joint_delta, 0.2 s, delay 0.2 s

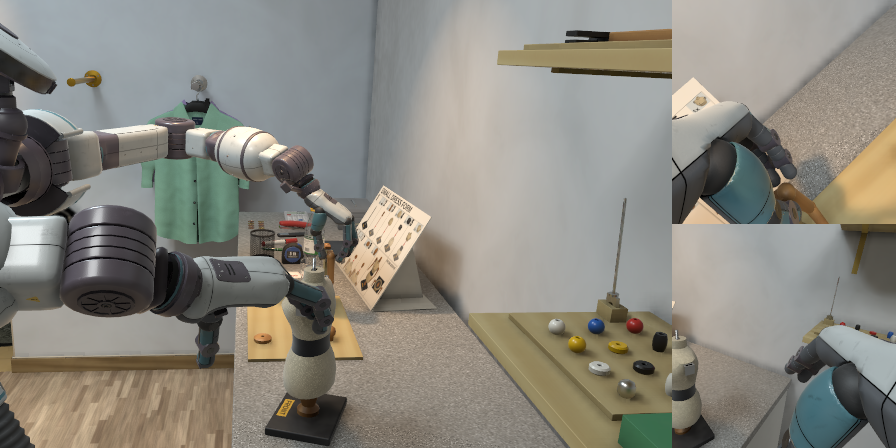R joints -16 98 40 98 140 -44 -22, 679 -447 323, 9 52 -85, 88 35 31, 119, tips 21 -14 152, 30 130 154, 6 130 155. L joints 116 74 -97 110 68 -57 40, 715 409 167, 0 0 -100, -100 5 0, 25, tips 21 -34 153, 34 -79 155, 9 -81 155. Torso joints 494. Base. Camera 804 -1164 660, -5 97 -25, 100 7 5

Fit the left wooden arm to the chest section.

Rt500500500i500500500m500500500 L500500500500500500500485t500493500i500511500m500508500 B500500500
